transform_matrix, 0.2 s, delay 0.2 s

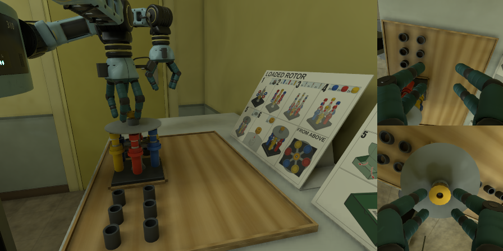R 399 -93 185, 0 0 -100, 44 -90 0, 37, tips 19 -27 131, 19 27 131, -19 26 131, -19 -26 131. L 517 127 228, 0 0 -100, 99 14 0, 44, tips 18 30 131, 19 -30 131, -19 -30 131, -19 30 131. Base. Camera 449 -638 301, 19 94 -28, 98 -21 -3
right matrix: 0.896 0.444 -0.001 0.399 0.444 -0.896 0.002 -0.093 0.000 -0.002 -1.000 0.185; gripper: 0.037; thumb: 0.019 -0.027 0.131; index: 0.019 0.027 0.131; middle: -0.019 0.026 0.131; ring: -0.019 -0.026 0.131
left matrix: -0.137 0.991 0.003 0.517 0.991 0.137 -0.004 0.127 -0.004 0.002 -1.000 0.228; gripper: 0.044; thumb: 0.018 0.030 0.131; index: 0.019 -0.030 0.131; middle: -0.019 -0.030 0.131; ring: -0.019 0.030 0.131
base: 0.000 0.000 0.000

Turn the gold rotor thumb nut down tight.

right matrix: 0.076 0.997 -0.003 0.413 0.997 -0.076 0.004 -0.103 0.004 -0.003 -1.000 0.184; ring: -0.019 -0.027 0.131
